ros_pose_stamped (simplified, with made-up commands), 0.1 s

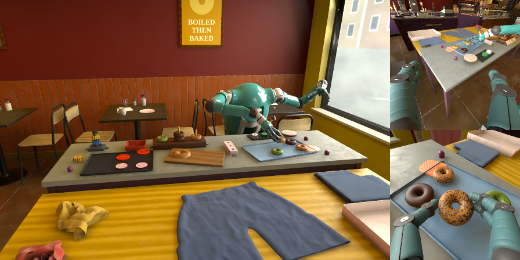R 678 -38 919, 64 53 -56, 69 -72 11, 57, tips 0 -38 145, 12 33 146, -12 40 146. L 341 436 1089, 72 -61 -32, -64 -77 1, 126, tips 0 75 145, 12 -74 147, -12 -74 147. Base. Camera 2092 -844 1514, -93 17 -33, 18 98 0
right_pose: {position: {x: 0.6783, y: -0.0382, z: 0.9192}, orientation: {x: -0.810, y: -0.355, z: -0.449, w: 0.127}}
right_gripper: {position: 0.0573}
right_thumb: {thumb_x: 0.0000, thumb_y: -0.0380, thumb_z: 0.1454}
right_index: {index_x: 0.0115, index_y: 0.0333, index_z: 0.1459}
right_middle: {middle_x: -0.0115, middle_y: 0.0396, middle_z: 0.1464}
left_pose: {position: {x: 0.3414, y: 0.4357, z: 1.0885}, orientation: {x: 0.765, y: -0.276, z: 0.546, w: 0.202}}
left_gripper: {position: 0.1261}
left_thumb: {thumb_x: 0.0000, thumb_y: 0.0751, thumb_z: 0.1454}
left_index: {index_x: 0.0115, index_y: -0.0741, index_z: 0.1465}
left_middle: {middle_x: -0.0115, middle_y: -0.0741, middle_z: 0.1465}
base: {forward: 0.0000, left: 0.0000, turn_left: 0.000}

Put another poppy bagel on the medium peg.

right_pose: {position: {x: 0.6687, y: -0.0753, z: 0.9462}, orientation: {x: -0.816, y: -0.341, z: -0.451, w: 0.119}}
right_gripper: {position: 0.0428}
right_thumb: {thumb_x: 0.0000, thumb_y: -0.0350, thumb_z: 0.1454}
right_index: {index_x: 0.0115, index_y: 0.0343, index_z: 0.1463}
right_middle: {middle_x: -0.0115, middle_y: 0.0355, middle_z: 0.1464}
left_pose: {position: {x: 0.3412, y: 0.4354, z: 1.0887}, orientation: {x: 0.765, y: -0.276, z: 0.546, w: 0.202}}
